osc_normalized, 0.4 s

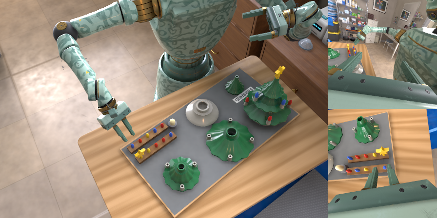R 518 -460 90, 56 25 -79, 39 -92 -2, 26. L 384 82 308, -29 -94 -16, -96 29 3, 110. Base. Camera 1138 -502 1115, -54 17 -82, 36 93 -5

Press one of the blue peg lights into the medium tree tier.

[0.069, 0.009, -0.041, -0.038, 0.035, 0.003, 0.53, 0.000, 0.000, 0.000, 0.000, 0.000, 0.000, -1.00, 0.000, 0.000, 0.000]
